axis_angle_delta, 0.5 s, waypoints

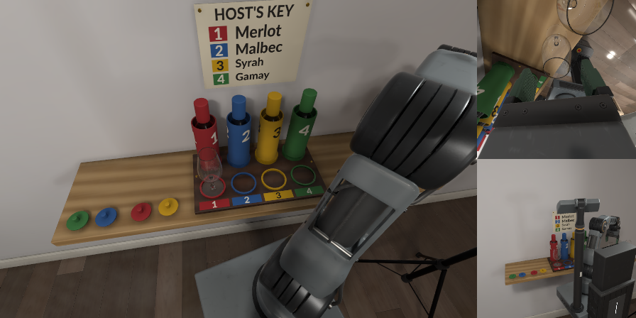R 253 -395 180, 0 0 -100, -88 -47 0, 77. Base. Camera 11 139 592, 59 -23 -77, -36 -93 0

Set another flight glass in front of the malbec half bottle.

position: 0.0 0.0 -6.4; rotation: 0.28 0.11 -0.95 0.3
base: 0.0 0.0 0.0
